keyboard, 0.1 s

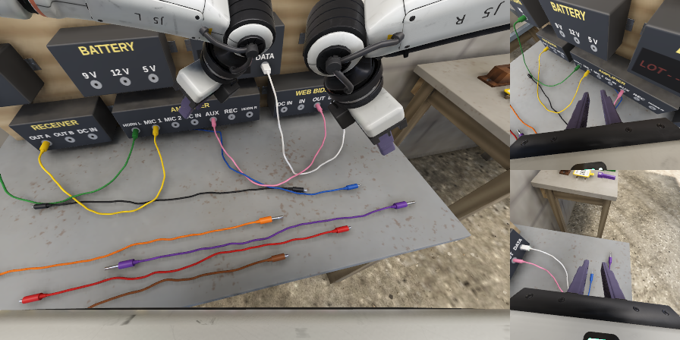R 247 297 291, 62 77 15, 23 0 -97, 30. L -144 297 394, -53 76 37, 57 0 82, 28. Base. Head 0 54. Camera 479, 0 81 59, 100 0 0

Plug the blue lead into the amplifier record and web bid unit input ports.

R> d5 s3 L> a4 f6 s1
